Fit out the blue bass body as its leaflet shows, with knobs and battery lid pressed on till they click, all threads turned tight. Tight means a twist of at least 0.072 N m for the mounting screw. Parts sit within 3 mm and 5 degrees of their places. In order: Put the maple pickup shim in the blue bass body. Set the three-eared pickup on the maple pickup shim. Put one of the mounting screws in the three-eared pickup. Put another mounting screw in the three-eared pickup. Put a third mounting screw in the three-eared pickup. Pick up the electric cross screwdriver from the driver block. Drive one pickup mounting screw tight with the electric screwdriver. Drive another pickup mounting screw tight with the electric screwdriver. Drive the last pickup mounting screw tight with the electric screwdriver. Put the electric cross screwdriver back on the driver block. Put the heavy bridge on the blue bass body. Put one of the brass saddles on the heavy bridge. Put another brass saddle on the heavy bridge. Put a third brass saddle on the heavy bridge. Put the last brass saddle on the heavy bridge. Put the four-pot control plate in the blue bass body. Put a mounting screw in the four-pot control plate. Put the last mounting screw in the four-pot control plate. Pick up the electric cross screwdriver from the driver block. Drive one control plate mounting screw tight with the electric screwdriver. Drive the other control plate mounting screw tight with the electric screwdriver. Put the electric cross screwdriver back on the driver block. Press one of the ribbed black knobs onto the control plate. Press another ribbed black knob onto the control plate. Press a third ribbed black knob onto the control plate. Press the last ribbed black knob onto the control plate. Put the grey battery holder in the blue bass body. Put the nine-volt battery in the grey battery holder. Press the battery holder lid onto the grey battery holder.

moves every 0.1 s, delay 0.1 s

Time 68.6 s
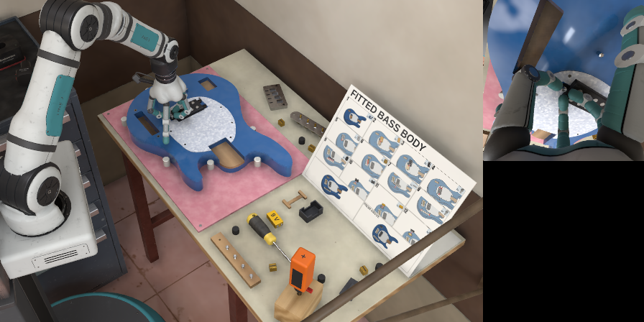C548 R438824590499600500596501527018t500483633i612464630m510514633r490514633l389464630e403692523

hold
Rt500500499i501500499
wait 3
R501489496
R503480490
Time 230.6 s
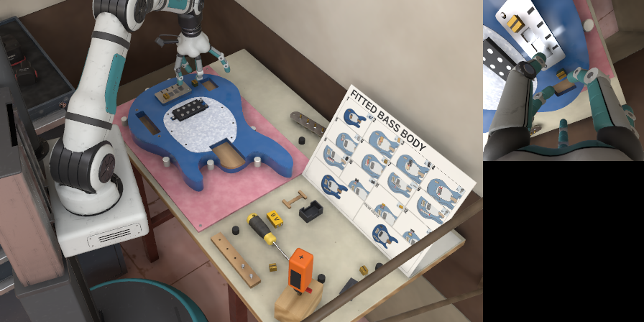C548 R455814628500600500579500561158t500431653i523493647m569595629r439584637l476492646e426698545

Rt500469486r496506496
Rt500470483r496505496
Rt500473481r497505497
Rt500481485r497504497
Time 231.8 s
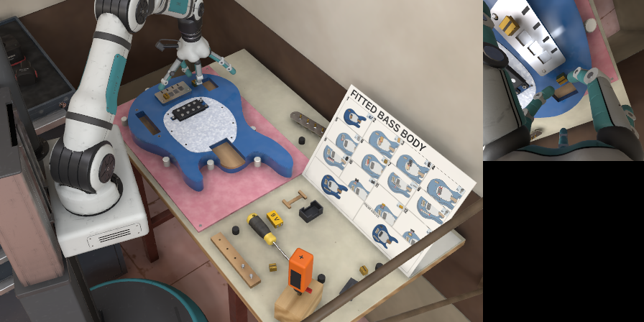C548 R454821628500600500581500559158t500378625i523493647m569595629r431595629l476492646e426701548

Rt500503502
hold
hold
Ri497501500l503501500
hold
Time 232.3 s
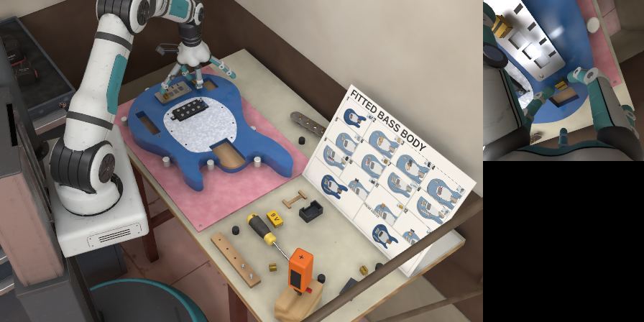C548 R454822628500600500581500559158t500381627i522493647m569595629r431595629l478493646e426702548

hold
Ri497501500l503501500
Ri497501500l503501500
Rl503501500
Ri497501500l503501500
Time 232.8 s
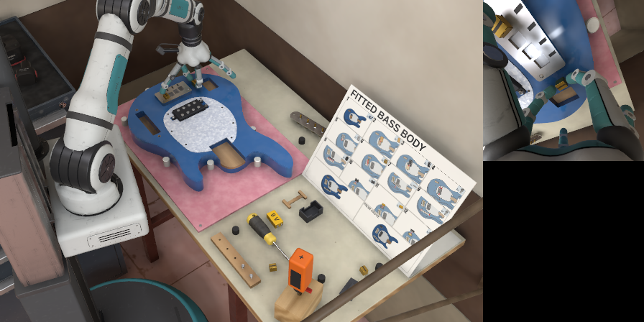C548 R454822628500600500581500559158t500381627i519494647m569595629r431595629l481494647e426702548

Ri497501500l503501500
Ri497501500l503501500
Ri497501500l503501500
Ri497501500l503501500
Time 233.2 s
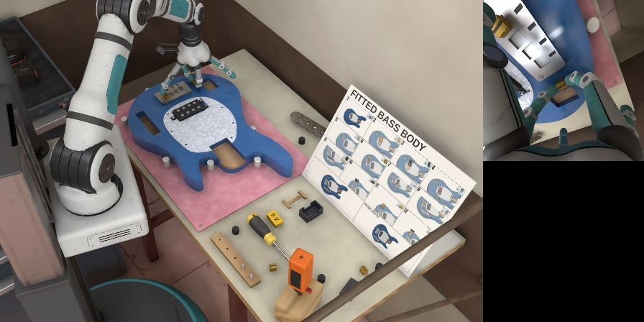C548 R454822628500600500581500559158t500381627i516495648m569595629r431595629l484495647e426702548

Ri497500500
R499498498i497500500
R496491496500501500500i496500500l503500500
R491482493i495500499
R482478487501502500500i493500497
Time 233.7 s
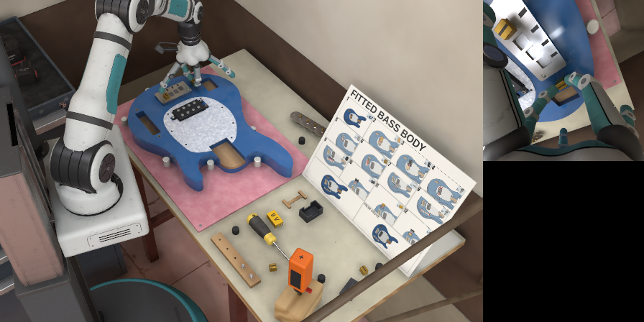C548 R452818627500600500581500559158t500381627i515495649m569595629r431595629l484495649e425699546

R474480482501503500500l504500499
R478491484500503500500
R487502490
R495505496
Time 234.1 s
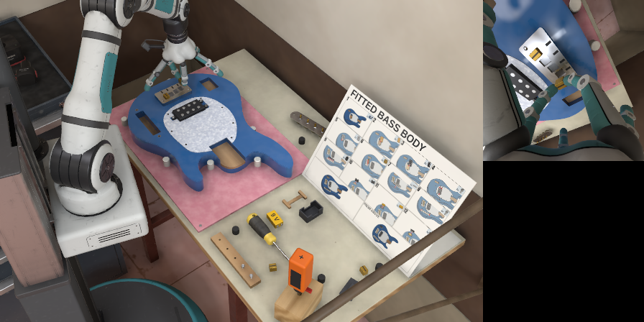C548 R444814621500600501583499555158t500381627i513495648m569595629r431595629l483495649e421692541

hold
hold
hold
hold
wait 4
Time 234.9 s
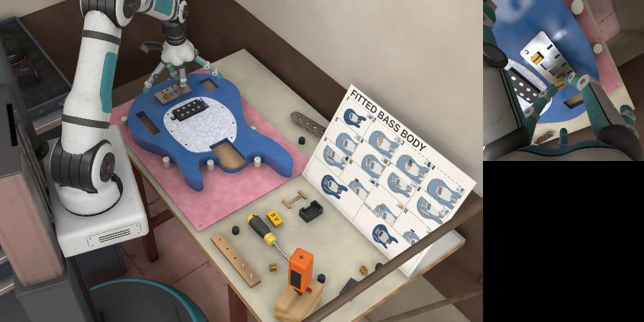C548 R444815621500600500583500555158t500381627i513495648m569595629r431595629l483495649e421692541

R498503500497500496500
R497508501495499493500
R497508501496499494500
R499504500
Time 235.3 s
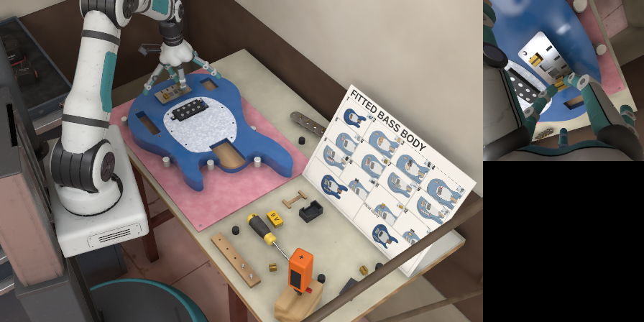C548 R443818622507600495583497556158t500381627i513495648m569595629r431595629l483495649e419695545

R500502498
R500502498
hold
hold
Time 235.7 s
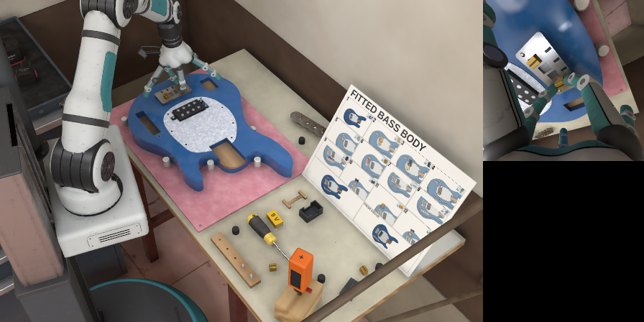C548 R443819622507600495583497556158t500381627i513495648m569595629r431595629l483494649e419696545

hold
Ri503499500l497499500
hold
hold
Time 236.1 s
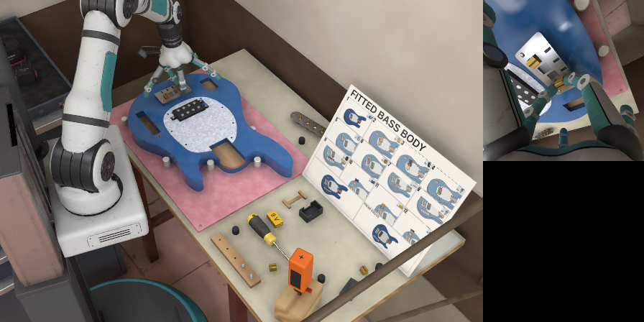C548 R443819622507600495583497556158t500381627i515494648m569595629r431595629l481494649e419696545

Ri503499500l497499500
Ri503499500l497499500
hold
Ri503500500l497499500
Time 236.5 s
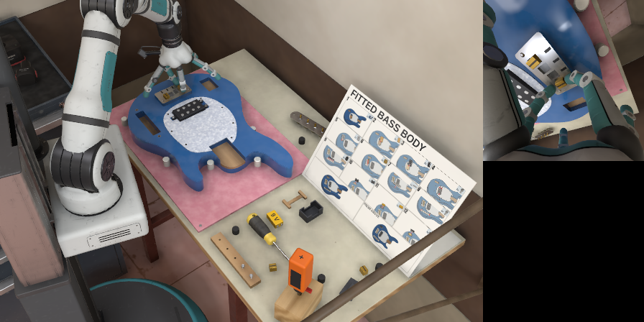C548 R443819622507600495583497556158t500381627i518493648m569595629r431595629l478493649e419696545

Ri503500500
hold
Ri503499500l500500499
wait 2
R500488499i500500499l502501498
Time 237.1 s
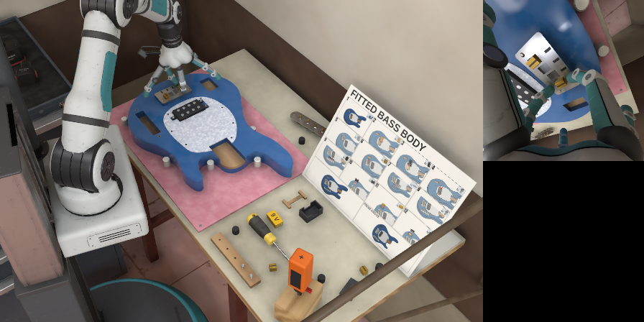C548 R443819622507600495583497556158t500381627i522493648m569595629r431595629l477493648e419696545

R500479499
R499485498
R499497498
hold
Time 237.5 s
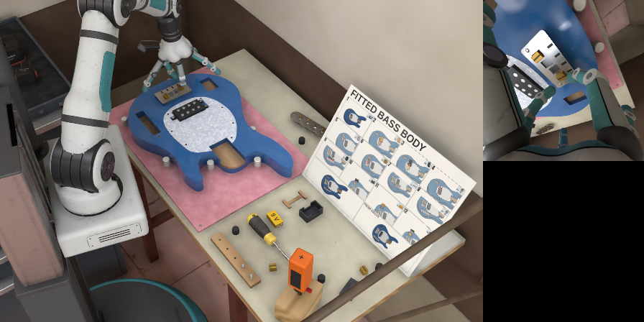C548 R443814621507600495583497556158t500381627i521493647m569595629r431595629l479493647e419693543

hold
hold
Rt500501501i502499500l498499500
Rt500514512
Rt500527519
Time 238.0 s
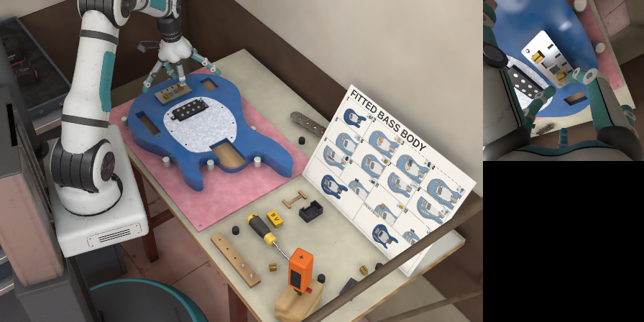C548 R443814622507600495583497556158t500388634i523492647m569595629r431595629l477493647e419694543

Rt500521514
Rt500517508
Rt500513503
Rt500514502
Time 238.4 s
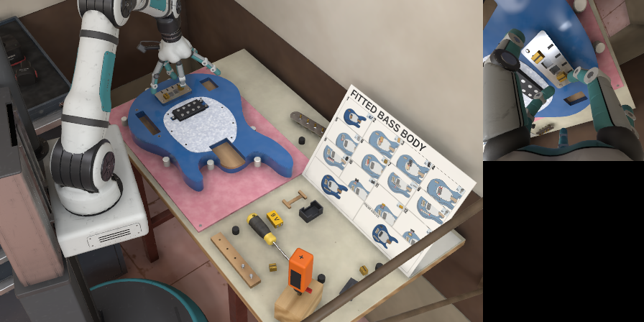C548 R443814622507600495583497556158t500413646i523492647m569595629r431595629l477493647e419694543

hold
hold
hold
hold
hold
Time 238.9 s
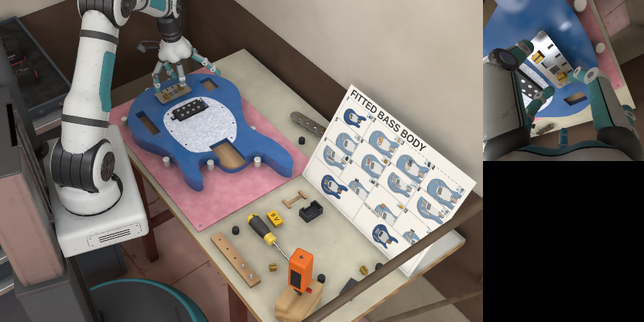C548 R443814622507600495583497556158t500420646i523492647m569595629r431595629l477493647e419694543

R501489495500499500500
R504480489500498500500
R511483474500494500500
R518492458500491501500
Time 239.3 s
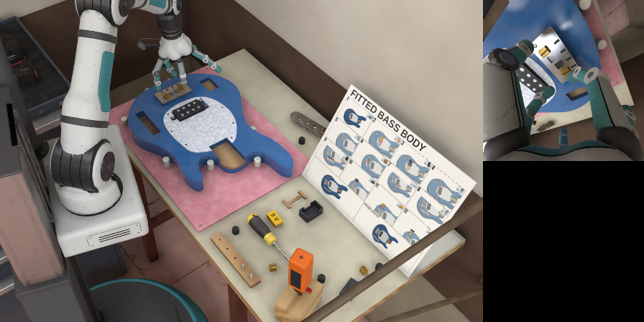C548 R447809614507600495579497562158t500420646i523492647m569595629r431595629l477493647e419689538

R521498451500490501500
R521501450499490501500
R520503450499490501500
R521504450499490501500
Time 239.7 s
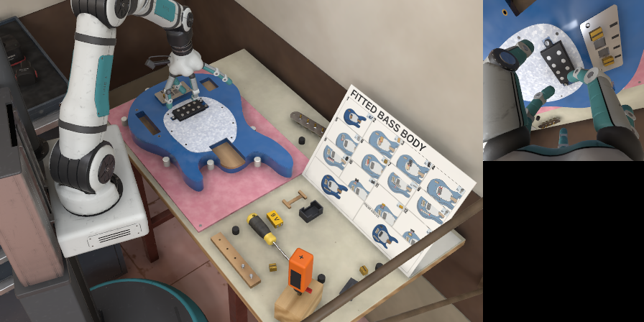C548 R456810592506600496568499573158t500420646i523492647m569595629r431595629l477493647e421681525

R521504450499490501500
R521504451500490501500
R521504451500490501500
R521504450499490501500
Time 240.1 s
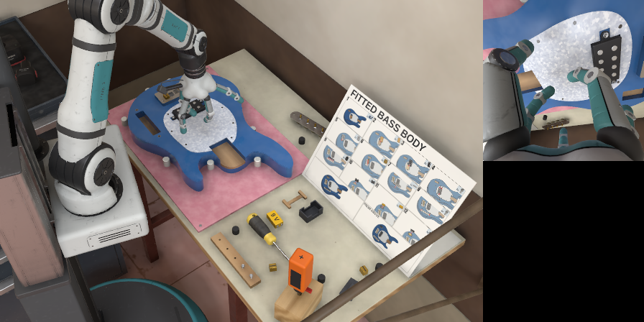C548 R465812570505600497556500583158t500420646i523492647m569595629r431595629l477493647e423676514

R521504450499490501500
R521504450500490500500
R521504450500490500500
R521504450499490501500
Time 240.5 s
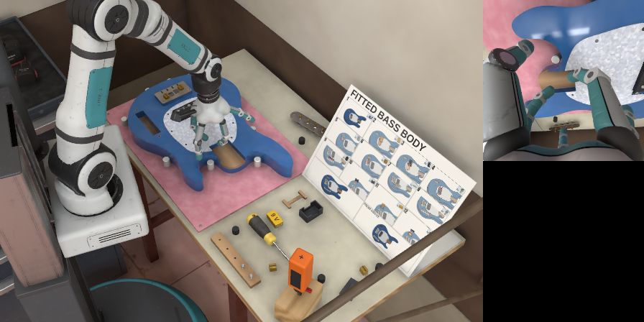C548 R475814549504600498543500590158t500420646i523492647m569595629r431595629l477493647e425674505

R521504451499490501500
R521504450499489500500
R521504450500489500500
R521504450500490500500
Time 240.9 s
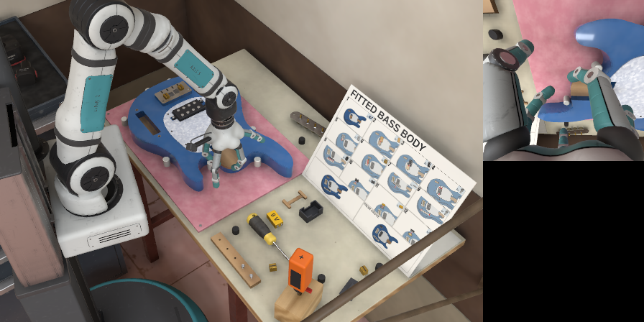C548 R483816530502600499529501596158t500420646i523492647m569595629r431595629l477493647e428673498

R522504450499490500500
R522504451499490500500
R522505451499490501500
R521505450499490501500
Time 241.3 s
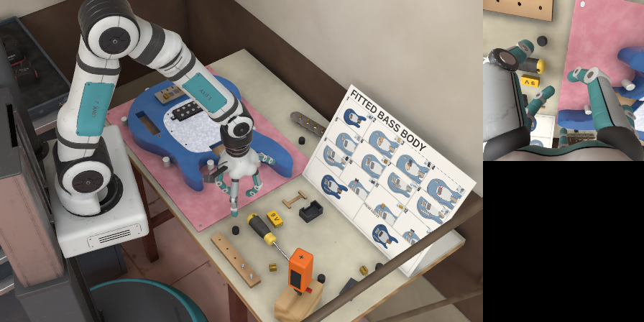C548 R492818508501600499514501599158t500420646i523492647m569595629r431595629l477493647e433674491

R521504450500490500500
R522504450500490500500
R522505450499490500500
R522505451499490500500
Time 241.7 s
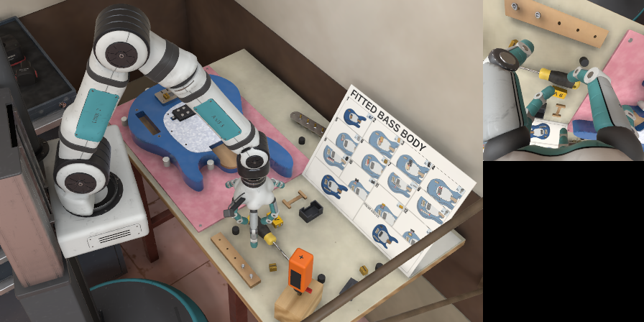C548 R501821486501600500499500600158t500420646i523492647m569595629r431595629l477493647e440676484

R521506452500490501500
R519508456500490501500
R514511468499493500500
R508511482499496500500
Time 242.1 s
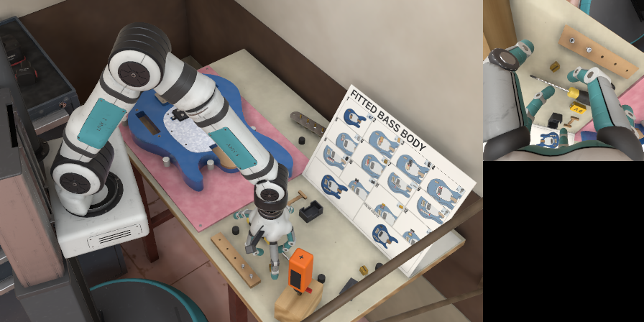C548 R509825468499600500485499599158t500420646i523492647m569595629r431595629l477493647e449681476

R503506493
R500501498
hold
hold
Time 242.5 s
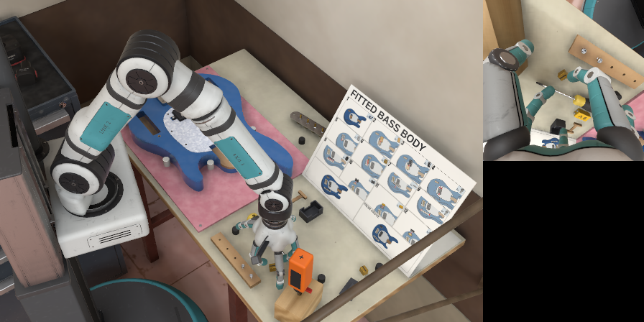C548 R510826466499600500484500599158t500420646i523492647m569595629r431595629l477493647e451682475

hold
hold
R500500500
R500500501
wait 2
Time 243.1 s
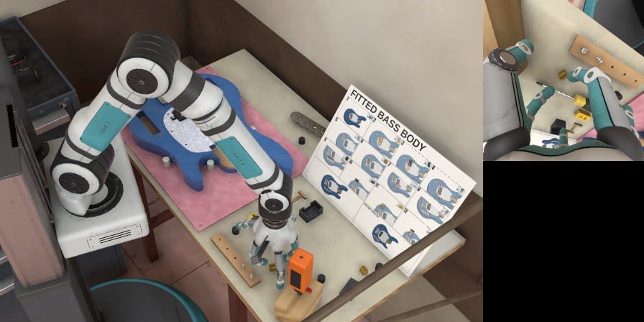C548 R510827467499600500484500599158t500420646i523492647m569595629r431595629l477493647e451682476

hold
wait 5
R498509500500501499500t500498500
R497519501
R498520501500501500500
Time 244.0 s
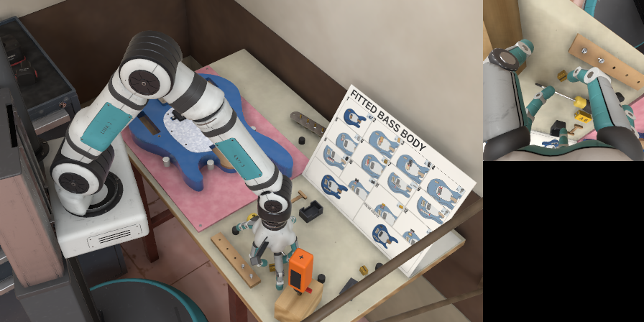C548 R510831467500600500484500599158t500419646i523492647m569595629r431595629l477493647e454684475

R499514500
R499507499
hold
hold
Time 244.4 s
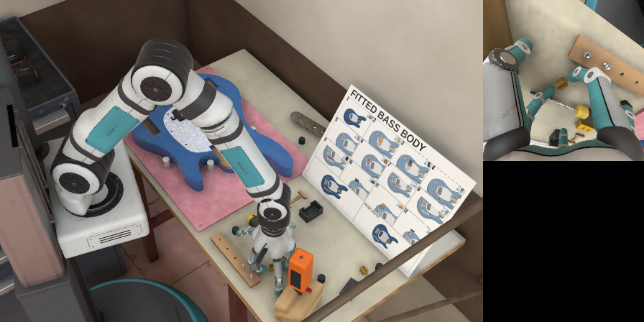C548 R510835467500600500485500599158t500418646i523492647m569595629r431595629l477493647e457686475

hold
Ri497501500l503501500
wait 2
Ri497501500l503501500
Ri497501500l503501500
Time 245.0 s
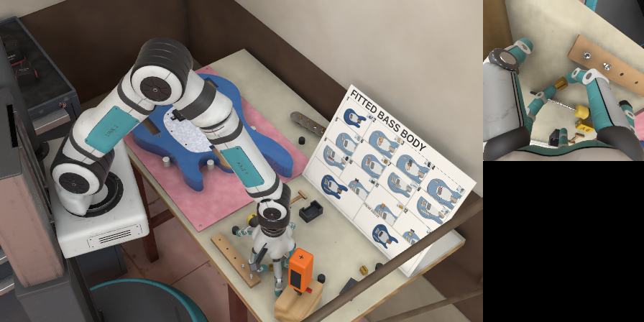C548 R510835467500600500485500599158t500418646i520493647m569595629r431595629l480494647e456686475

Rl503501500
Ri497501500l503501500
Ri497501500l503501500
Rl503501500
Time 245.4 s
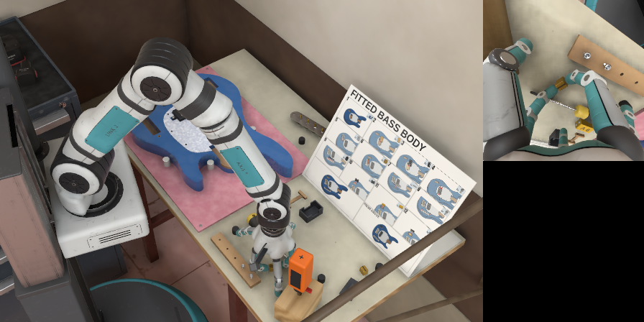C548 R510835467500600500485500599158t500418646i517494647m569595629r431595629l483495647e456686475

Ri497501500l503501500
Rt500499500l503501500
Ri497501500
R499498500l503500500
R499488500l503500500
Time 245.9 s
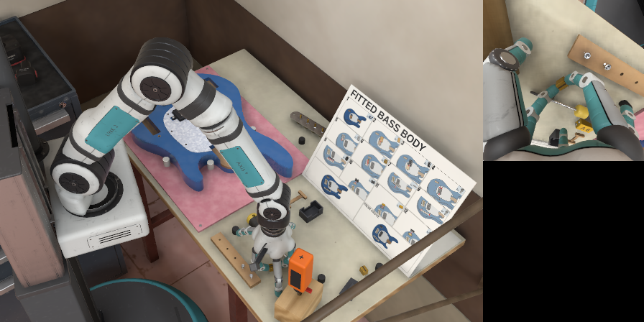C548 R510835467500600500485500599158t500417646i516495648m569595629r431595629l485495648e456686475

R498476503
R491471517500504500500i496501499l505500498
R483472532500507500500l507500497
R478479542500509500500
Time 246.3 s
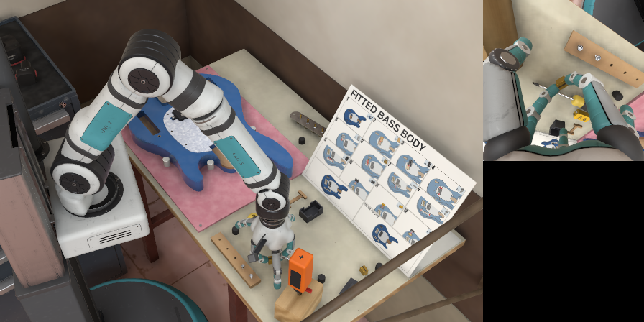C548 R506824474500600499490501600158t500417646i516495649m569595629r431595629l485495648e446679479

R476486546501510500500
R475492547501511500500
R475494548501511500500
R475494548501510501500
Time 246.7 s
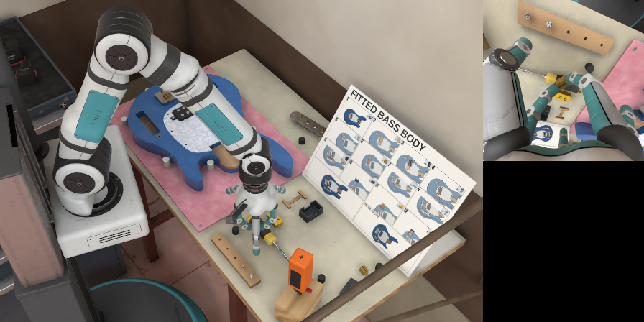C548 R496819495501600499507501600158t500417646i517496649m569595629r431595629l486495648e436674487

R475494548501510501500
R475495548501511500500
R475495548501511500500
R475494548501511501500
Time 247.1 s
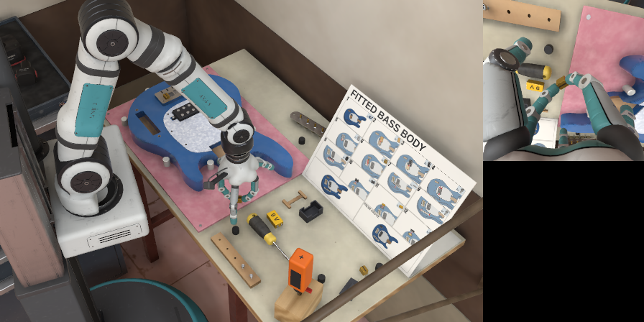C548 R486817514501600499521501598158t500417646i517496649m569595629r431595629l486495648e429672493

R475494548501510501500
R476494548501510500500
R476494548501511500500
R476494548501511501500
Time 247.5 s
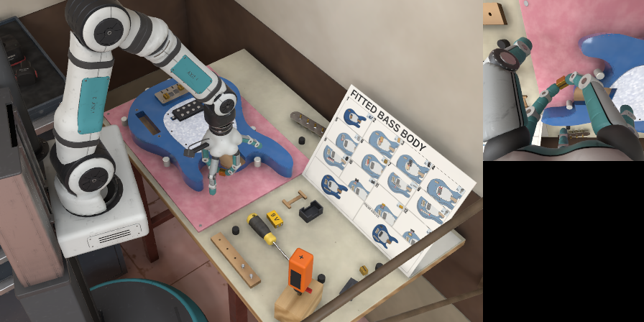C548 R474815538501600499538501592158t500417646i517496649m569595629r431595629l486495648e425672499

R476495548501511501500
R475495548501510500500
R476494548501510500500
R476494548502511501500
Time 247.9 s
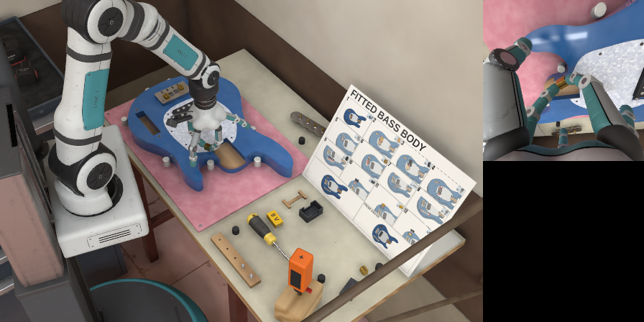C548 R465813557501600499551501586158t500417646i517496649m569595629r431595629l486495648e422673506

R476494548501511501500
R476494548501511500500
R475494548501510500500
R475494548501510501500
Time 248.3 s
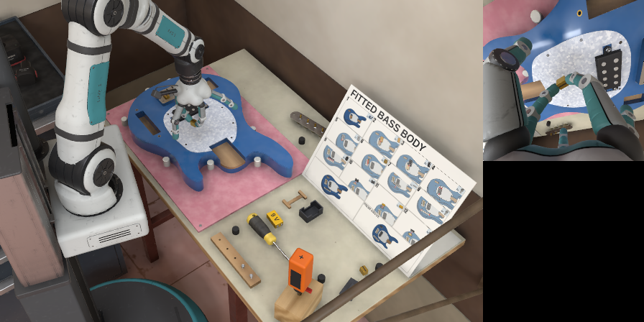C548 R455810578501600499565500576158t500417646i517496649m569595629r431595629l486495648e420676516

R476494548501511501500
R476495547501511500500
R476497547501510500500
R476502545501510501500
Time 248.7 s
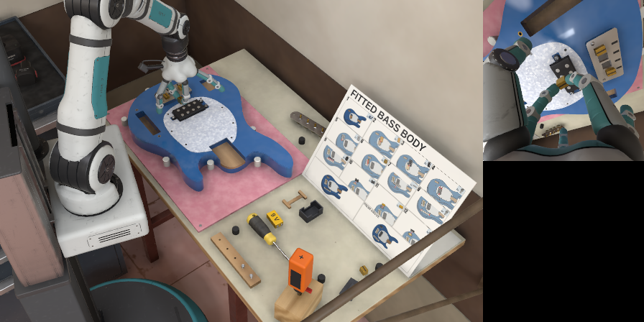C548 R443808602501600499577500563158t500417646i517496649m569595629r431595629l486495648e418681527

R479509540501509501500
R487514525501506500500
R494516510
R499510501
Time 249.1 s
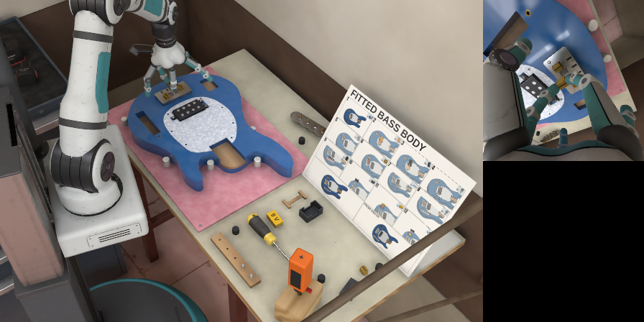C548 R437814615500600500583500556158t500417646i517496649m569595629r431595629l486495648e417688537

R500503498
hold
hold
hold
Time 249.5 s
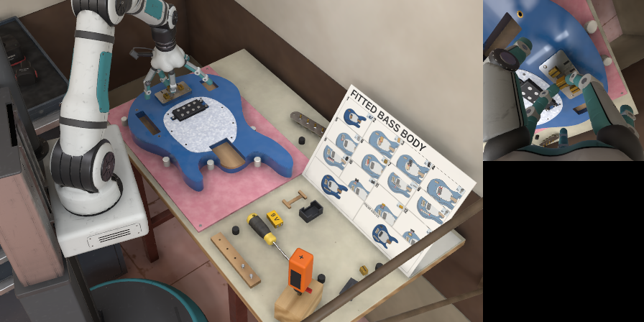C548 R437815615500600500583500556158t500417646i517496649m569595629r431595629l486495648e417688537

hold
hold
R500498498
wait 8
R500504498
R500509498500499500500
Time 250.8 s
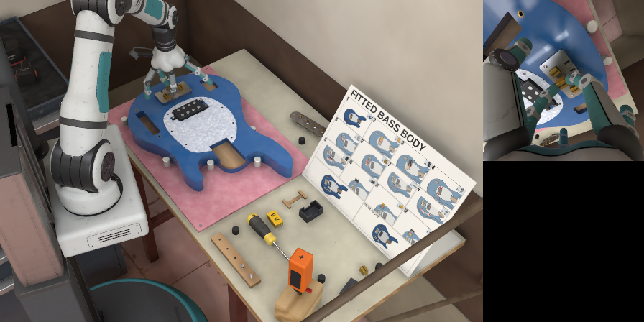C548 R437815614500600500583500556158t500417646i517496649m569595629r431595629l486495648e418688537

R500508498
R500505499
R499503499
R499502499
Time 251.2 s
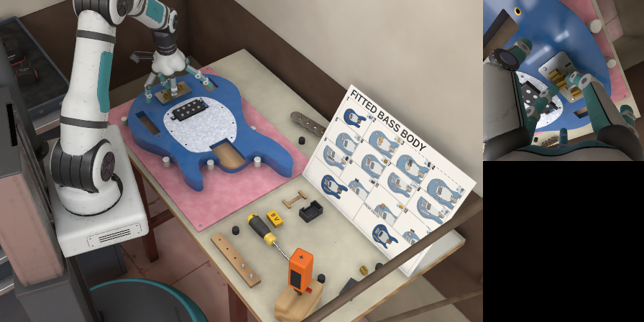C548 R437819614500600500582500557158t500417646i517496649m569595629r431595629l487495648e418690539

Rl503503498
hold
Rl504504497
Rl506502497
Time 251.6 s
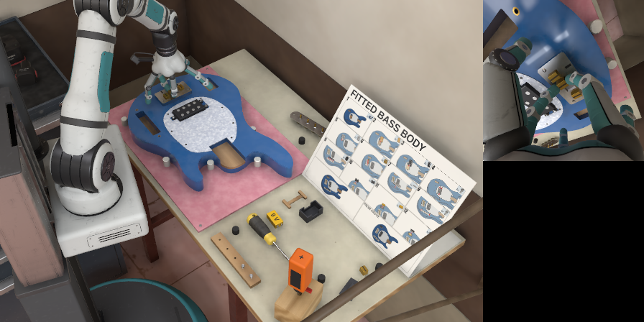C548 R437819614500600500582500557158t500417646i517496649m569595629r431595629l486497648e418690539

R500499499l507501497
Rl507499497
Ri503499500l497499500
Rl497500500
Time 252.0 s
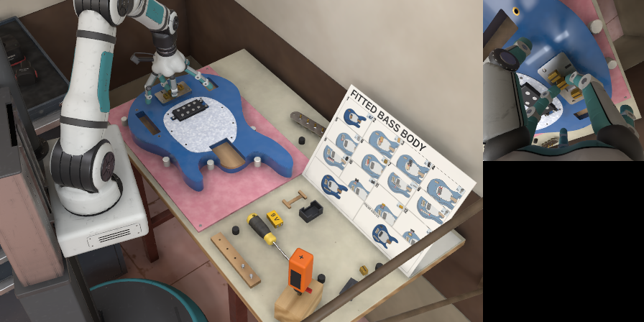C548 R437819614500600500582500557158t500417646i517496649m569595629r431595629l487497648e418690539

Ri503499500l497501500
Rl497500500
Ri500500501l497499500
Ri499500500l497498500
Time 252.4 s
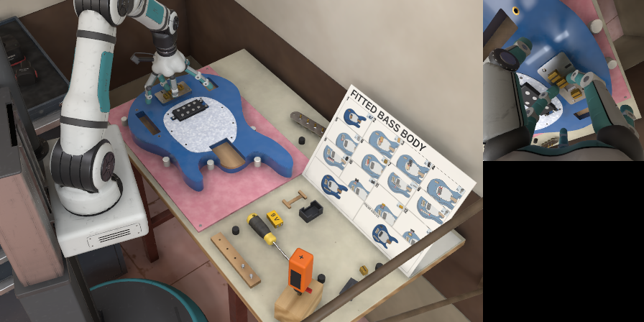C548 R437819614500600500583500557158t500417646i519495649m569595629r431595629l482497647e418690539

hold
Ri499501500
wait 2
R502489495t500503500
R506480489
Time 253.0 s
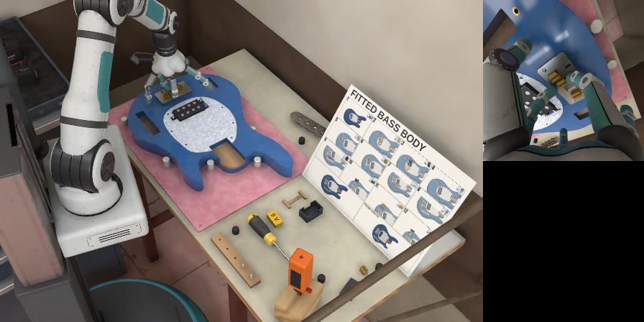C548 R438816613500600500582500557158t500419646i518496650m569595629r431595629l481495647e418689538

R516480475i501499499
R526488461500501500500i502498498l499499500
R531494454i503498499l499498499
R531497453500501500500i502498499l498498499
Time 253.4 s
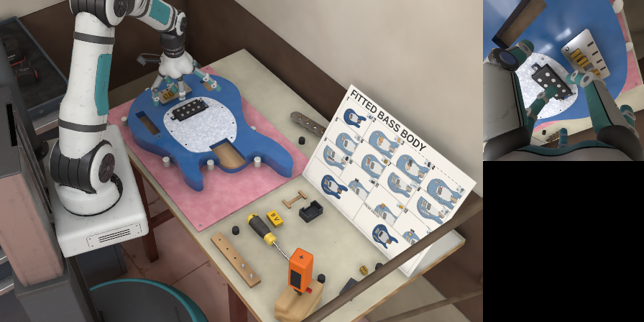C548 R447812599500600501583500556158t500420646i520494648m569595629r431595629l480495647e420682527

R530499453
R531499453499502499500i501499499
R531499453
R531499454
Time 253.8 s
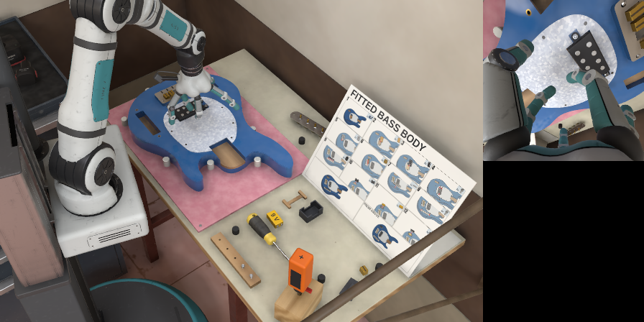C548 R461812579500600500584500554158t500420646i521493647m569595629r431595629l479493646e424677516

R531500454500501500500
R532500454500502500500
R532499454
R532499454499501499500
